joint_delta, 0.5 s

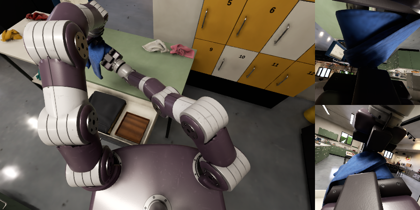R joints -38 49 63 8 160 54 168, 584 291 531, 54 76 37, 60 -65 47, 35. L joints 3 26 12 75 -44 48 -102, 603 328 538, 38 53 -76, -82 57 -1, 8. Torso joints 788. Base. Head 0 60. Camera 10 2 974, 50 0 -87, 0 -100 0

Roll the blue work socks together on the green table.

R501499499501499498501484 L500499501502498498502498 B500500500
